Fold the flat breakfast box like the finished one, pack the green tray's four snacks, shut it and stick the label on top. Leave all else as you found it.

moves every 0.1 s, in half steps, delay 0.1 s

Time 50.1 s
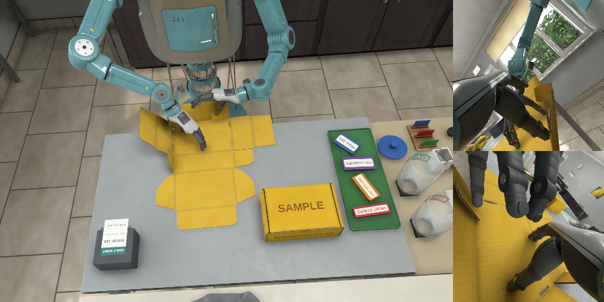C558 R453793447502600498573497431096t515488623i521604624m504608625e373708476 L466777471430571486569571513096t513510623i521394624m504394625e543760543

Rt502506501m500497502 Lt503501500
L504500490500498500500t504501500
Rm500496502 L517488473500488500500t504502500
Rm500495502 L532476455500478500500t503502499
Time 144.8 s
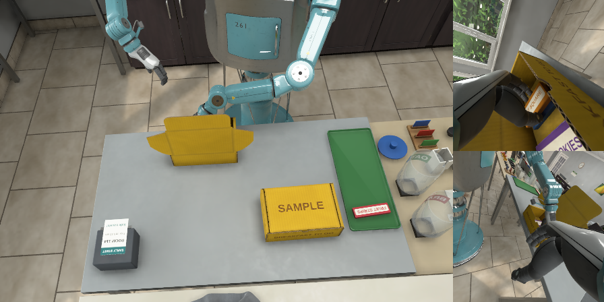C558 R420760500506600506573500432070t515505625i521589625m504589625e390697579 L454788437499591459600502503043t516484625i521424625m504428625e549730463

Lt500502500m500491500
Lm500495500
Lt500499500m500500499
L500480502m500502500
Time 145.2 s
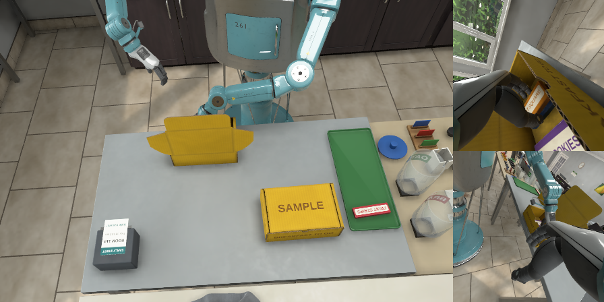C558 R420760499506600506574500432070t515505625i521589625m504589625e390697579 L454788437500591460600502504051t516487625i521421625m504419626e549730463

L504448507e510476481
L514422509e522466470
L529412512
L550420511502498500500t500501500i500499500m500499500
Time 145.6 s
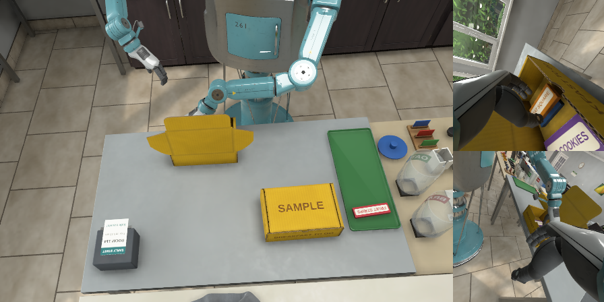C558 R420760499506600506573500432070t515505625i521589625m504589625e390697579 L456779438499591459600502503050t516486625i521421625m504421626e552726460

L568436511506494501500
L588458506513490501500
L603480503516488500500
L613494500519486502500e609500493
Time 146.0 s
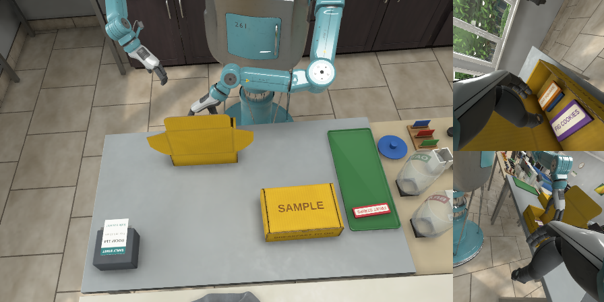C558 R420760500506600506573500432070t515505625i521589625m504589625e390697579 L469765440500593463600503507051t516486625i521420625m504420626e565723454

L615498502521484501500e611498501
L615498502521484501500e611496509
L615498502521484501500e611492519
L615496498521482503500e611486525
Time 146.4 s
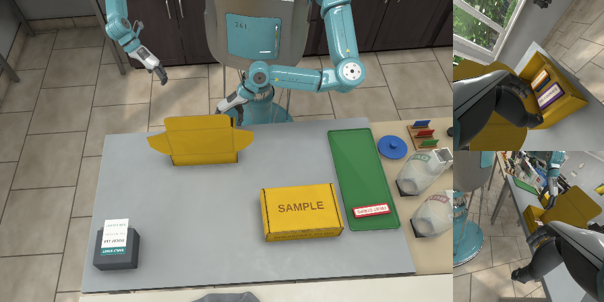C558 R420760499506600506573500432070t515505625i521589625m504589625e390697580 L493764441501597476598503518051t516487625i521420625m504420626e588722454

L614494494519480502500e608480532
L609488485513474501500e598476535
L604476470506466501500
L600468460504458499500
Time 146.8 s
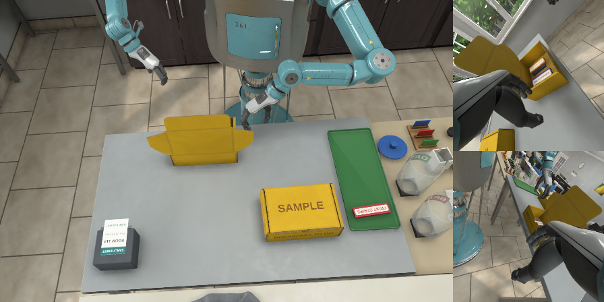C558 R420760500506600506573500432070t515505625i521589625m504589625e390697580 L519762440502599489593502536051t516487625i521420625m504420626e615717463

L599466456502456500500
L599466456500456500500
L599466456500456500500
L598464454500456498500
